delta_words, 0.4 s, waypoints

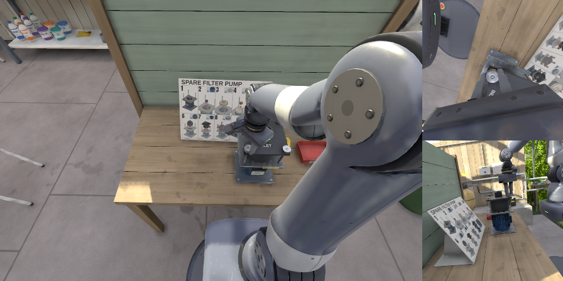R 128 545 365, 0 100 0, -62 0 78, 25. Base. Camera 799, 0 81 59, 100 0 0

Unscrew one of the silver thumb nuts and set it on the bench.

R up 1 ccw 39 tipleft 1 close 25 B500500500
